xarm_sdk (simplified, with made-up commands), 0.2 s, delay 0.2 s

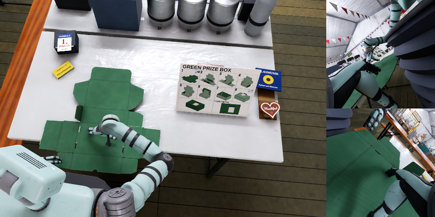R 402 -37 781, -1 -17 -99, 11 98 -17, 81, tips 13 -31 89, 18 110 90, 3 111 90. L 213 162 787, 2 -57 -82, -57 67 -48, 81, tips 13 9 104, 18 -88 105, 4 -88 106. Base. Camera 19 -377 2111, 40 4 -91, 15 -99 2
right.set_servo_cartesian([401.5, -36.8, 781.3, -170.5, 0.5, 173.6])
right.set_gripper_position(850)
right.move_thumb(13.0, -31.0, 88.7)
right.move_index(17.7, 110.2, 89.5)
right.move_middle(3.3, 111.2, 90.3)
left.set_servo_cartesian([213.2, 162.0, 787.2, -149.5, -18.2, -149.9])
left.set_gripper_position(850)
left.move_thumb(12.6, 8.6, 103.8)
left.move_index(17.5, -87.6, 104.8)
left.move_middle(3.6, -87.5, 105.6)
base.move(0.0, 0.0, 0.0)

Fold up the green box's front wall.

right.set_servo_cartesian([400.9, -39.5, 771.4, -167.3, 0.1, 173.7])
right.move_thumb(12.6, -31.2, 89.4)
right.move_middle(4.3, 102.9, 97.1)
left.set_servo_cartesian([168.2, 157.7, 762.6, -147.2, -1.0, -153.2])
left.move_thumb(12.6, 8.8, 104.0)
left.move_index(17.4, -87.9, 104.9)
left.move_middle(3.7, -87.5, 105.6)
base.move(0.0, -0.1, 0.0)
